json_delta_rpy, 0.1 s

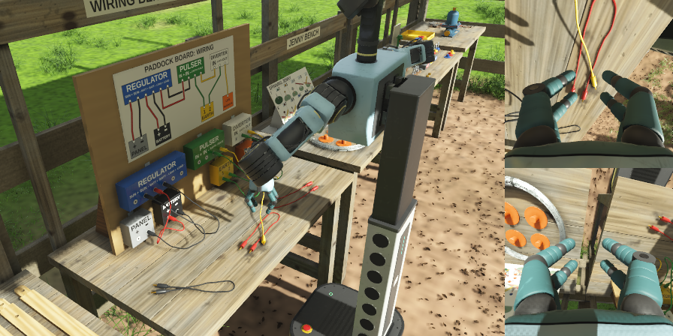R 298 -402 238, 7 2 -100, -18 98 1, 36, tips 19 -26 131, 19 26 131, -19 26 131, -19 -26 131. L 284 250 115, 0 1 -100, -92 -39 0, 35, tips 19 26 131, 19 -26 131, -19 -26 131, -19 26 131. Base. Camera -414 1303 992, 50 -71 -49, -83 -56 -2

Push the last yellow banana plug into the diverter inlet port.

{"left": {"position": {"x": -2.3, "y": 1.9, "z": -10.5}, "rotation": {"roll": 0.0, "pitch": -0.1, "yaw": 1.6}}}
